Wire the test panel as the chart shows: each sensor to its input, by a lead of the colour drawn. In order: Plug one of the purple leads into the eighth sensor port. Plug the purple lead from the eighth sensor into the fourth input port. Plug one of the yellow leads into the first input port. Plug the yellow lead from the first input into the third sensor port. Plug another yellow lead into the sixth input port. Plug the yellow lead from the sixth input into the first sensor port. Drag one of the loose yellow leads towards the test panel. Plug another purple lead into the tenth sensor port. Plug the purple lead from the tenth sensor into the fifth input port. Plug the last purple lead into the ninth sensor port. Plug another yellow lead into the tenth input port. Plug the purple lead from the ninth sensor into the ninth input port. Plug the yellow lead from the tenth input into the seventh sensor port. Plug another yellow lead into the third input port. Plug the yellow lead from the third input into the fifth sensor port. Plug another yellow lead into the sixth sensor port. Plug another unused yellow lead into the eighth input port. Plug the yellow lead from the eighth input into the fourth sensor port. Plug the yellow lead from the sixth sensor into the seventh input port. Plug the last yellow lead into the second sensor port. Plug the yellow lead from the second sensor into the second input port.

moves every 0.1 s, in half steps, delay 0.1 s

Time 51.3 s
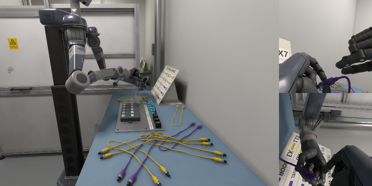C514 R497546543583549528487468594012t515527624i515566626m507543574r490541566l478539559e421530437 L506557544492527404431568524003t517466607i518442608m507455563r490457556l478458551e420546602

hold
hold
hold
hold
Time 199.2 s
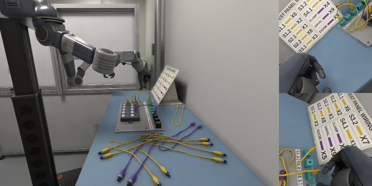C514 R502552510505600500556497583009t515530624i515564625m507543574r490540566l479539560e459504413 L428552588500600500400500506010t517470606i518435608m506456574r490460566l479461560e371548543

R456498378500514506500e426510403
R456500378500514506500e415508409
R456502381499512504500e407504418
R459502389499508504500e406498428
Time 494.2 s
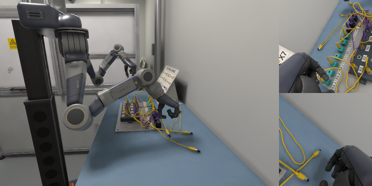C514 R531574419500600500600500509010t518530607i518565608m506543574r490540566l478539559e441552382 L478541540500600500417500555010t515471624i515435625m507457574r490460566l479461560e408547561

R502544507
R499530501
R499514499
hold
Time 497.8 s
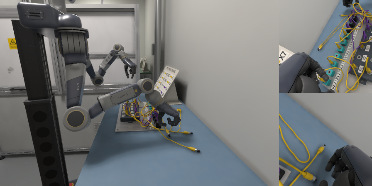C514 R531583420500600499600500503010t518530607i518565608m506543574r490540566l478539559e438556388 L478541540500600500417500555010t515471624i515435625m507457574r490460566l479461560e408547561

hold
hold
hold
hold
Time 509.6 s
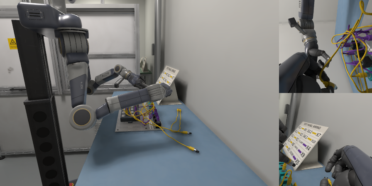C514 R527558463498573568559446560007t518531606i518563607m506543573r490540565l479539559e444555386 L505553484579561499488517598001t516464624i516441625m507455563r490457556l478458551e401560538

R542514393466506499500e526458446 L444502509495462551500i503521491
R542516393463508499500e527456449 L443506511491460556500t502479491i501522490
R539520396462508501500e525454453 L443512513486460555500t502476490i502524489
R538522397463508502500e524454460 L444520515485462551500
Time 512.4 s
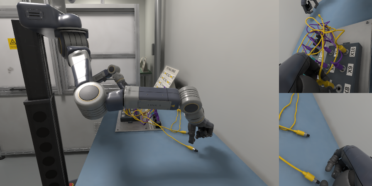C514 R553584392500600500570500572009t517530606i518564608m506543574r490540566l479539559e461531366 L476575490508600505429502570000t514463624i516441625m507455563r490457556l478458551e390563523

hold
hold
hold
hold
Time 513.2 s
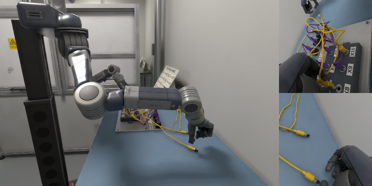C514 R553584392500600500570500572009t517530606i518564608m506543574r490540566l479539559e461531366 L476575490508600505429502570000t514463624i516441625m507455563r490457556l478458551e390563523

hold
hold
hold
hold
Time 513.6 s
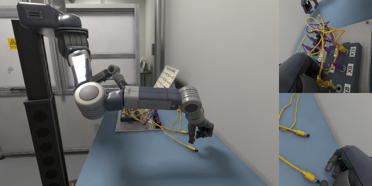C514 R553584392500600500570500572009t517530606i518564608m506543574r490540566l479539559e461531366 L476575490508600505429502570000t514463624i516441625m507455563r490457556l478458551e390563523

hold
hold
hold
hold
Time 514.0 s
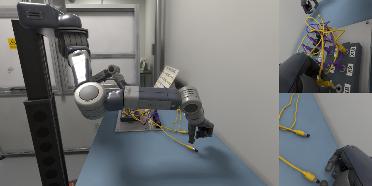C514 R553584392500600500570500572009t517530606i518564608m506543574r490540566l479539559e461531366 L476575490508600505429502570000t514463624i516441625m507455563r490457556l478458551e390563523

hold
hold
hold
hold
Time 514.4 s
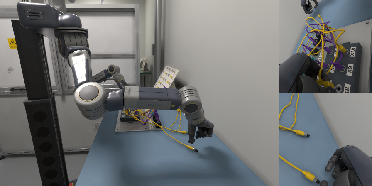C514 R553584392500600500570500572009t517530606i518564608m506543574r490540566l479539559e461531366 L476575490508600505429502570000t514463624i516441625m507455563r490457556l478458551e390563523

hold
hold
hold
hold
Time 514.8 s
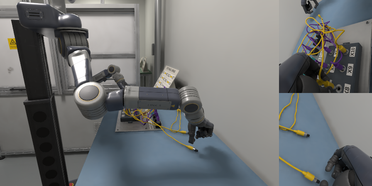C514 R553584392500600500570500572009t517530606i518564608m506543574r490540566l479539559e461531366 L476575490508600505429502570000t514463624i516441625m507455563r490457556l478458551e390563523

hold
hold
hold
hold
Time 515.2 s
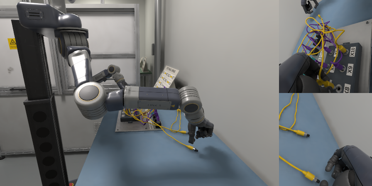C514 R553584392500600500570500572009t517530606i518564608m506543574r490540566l479539559e461531366 L476575490508600505429502570000t514463624i516441625m507455563r490457556l478458551e390563523

hold
hold
hold
hold
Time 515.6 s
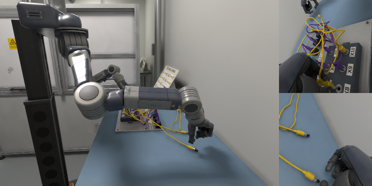C514 R553584392500600500570500572009t517530606i518564608m506543574r490540566l479539559e461531366 L476575490508600505429502570000t514463624i516441625m507455563r490457556l478458551e390563523

hold
hold
hold
hold
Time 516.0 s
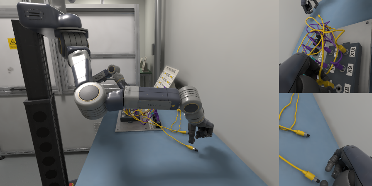C514 R553584392500600500570500572009t517530606i518564608m506543574r490540566l479539559e461531366 L476575490508600505429502570000t514463624i516441625m507455563r490457556l478458551e390563523

hold
hold
hold
hold
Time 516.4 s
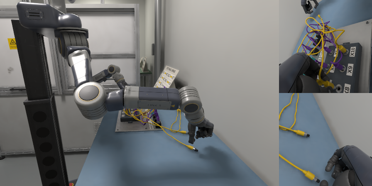C514 R553584392500600500570500572009t517530606i518564608m506543574r490540566l479539559e461531366 L476575490508600505429502570000t514463624i516441625m507455563r490457556l478458551e390563523

hold
hold
hold
hold
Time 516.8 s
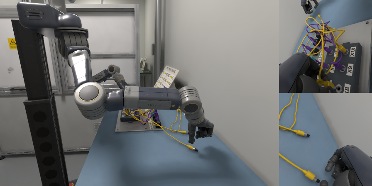C514 R553584392500600500570500572009t517530606i518564608m506543574r490540566l479539559e461531366 L476575490508600505429502570000t514463624i516441625m507455563r490457556l478458551e390563523

hold
hold
hold
hold
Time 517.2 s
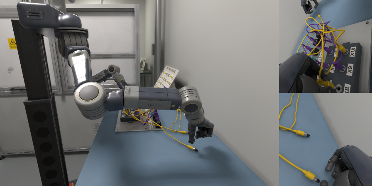C514 R553584392500600500570500572009t517530606i518564608m506543574r490540566l479539559e461531366 L476575490508600505429502570000t514463624i516441625m507455563r490457556l478458551e390563523

hold
hold
hold
hold
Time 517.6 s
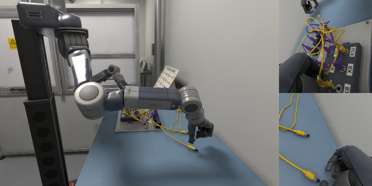C514 R553584392500600500570500572009t517530606i518564608m506543574r490540566l479539559e461531366 L476575490508600505429502570000t514463624i516441625m507455563r490457556l478458551e390563523

hold
hold
hold
hold
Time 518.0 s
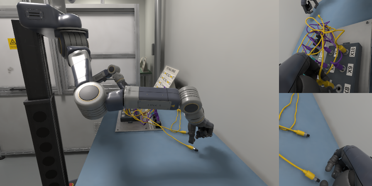C514 R553584392500600500570500572009t517530606i518564608m506543574r490540566l479539559e461531366 L476575490508600505429502570000t514463624i516441625m507455563r490457556l478458551e390563523

hold
hold
hold
hold
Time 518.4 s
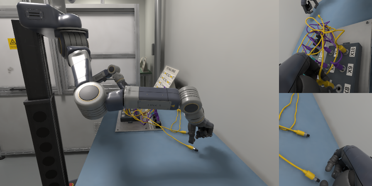C514 R553584392500600500570500572009t517530606i518564608m506543574r490540566l479539559e461531366 L476575490508600505429502570000t514463624i516441625m507455563r490457556l478458551e390563523

hold
hold
hold
hold
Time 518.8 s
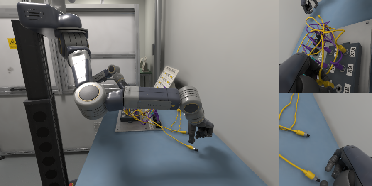C514 R553584392500600500570500572009t517530606i518564608m506543574r490540566l479539559e461531366 L476575490508600505429502570000t514463624i516441625m507455563r490457556l478458551e390563523

hold
hold
hold
hold
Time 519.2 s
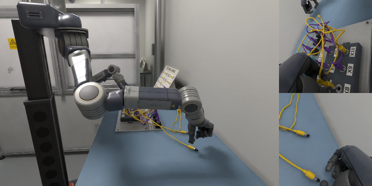C514 R553584392500600500570500572009t517530606i518564608m506543574r490540566l479539559e461531366 L476575490508600505429502570000t514463624i516441625m507455563r490457556l478458551e390563523

hold
hold
hold
hold
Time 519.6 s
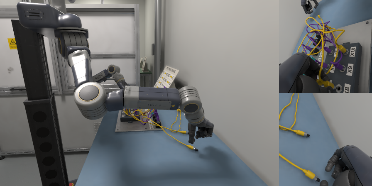C514 R553584392500600500570500572009t517530606i518564608m506543574r490540566l479539559e461531366 L476575490508600505429502570000t514463624i516441625m507455563r490457556l478458551e390563523

hold
hold
L495500503495500503500
L495502506489500504500
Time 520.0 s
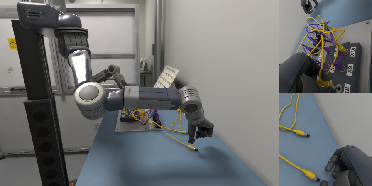C514 R553584392500600500570500572009t517530606i518564608m506543574r490540566l479539559e461531366 L475575490507600505429502570000t514463624i516441625m507455563r490457556l478458551e390563523

L498502506487500502500
L496500504487500502500
L497500503
L496504502
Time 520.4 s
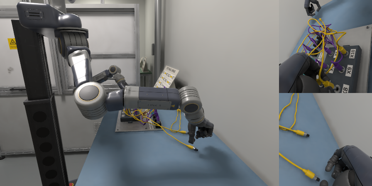C514 R553584392500600500570500572009t517530606i518564608m506543574r490540566l479539559e461531366 L475576491505600496429506570000t514463624i516441625m507455563r490457556l478458551e389563522

L497504500
L497504500
L496506502
L497508503
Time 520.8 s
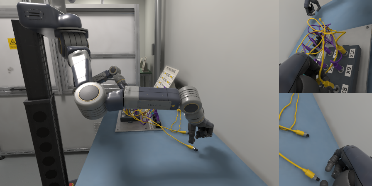C514 R553584391500600500570500572009t517530606i518564608m506543574r490540566l479539559e461531366 L475577491505600496429507570000t514463624i516441625m507455563r490457556l478458551e389563521

L499506501
hold
hold
L496506502
